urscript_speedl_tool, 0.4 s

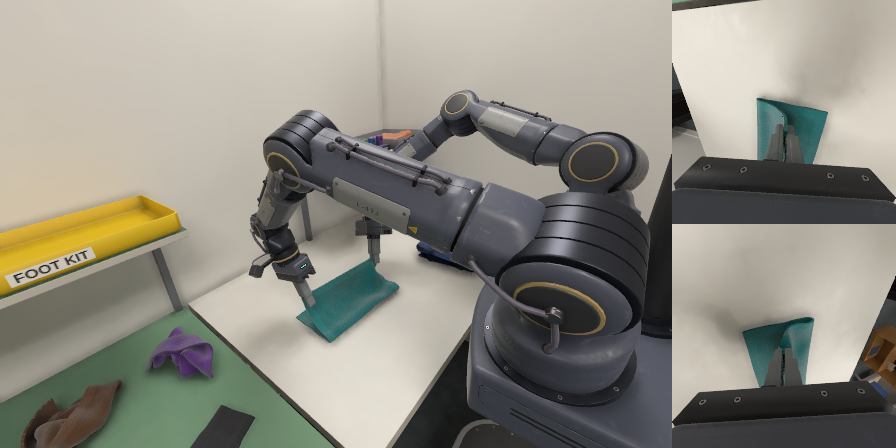R 71 482 800, -4 90 -44, 66 -31 -69, 2. L -114 482 626, 30 95 -12, -66 30 69, 3. Base. Camera 563, -4 41 91, 100 9 0

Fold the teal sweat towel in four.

speedl(in_tool([0.018, -0.074, 0.051, -0.16, 0.04, 0.05]), a=5) # right
rq_move(255) # right
speedl(in_tool([0.010, 0.076, 0.050, 0.14, 0.01, -0.02]), a=5) # left
rq_move(255) # left
set_base([0.000, 0.000, 0.000])
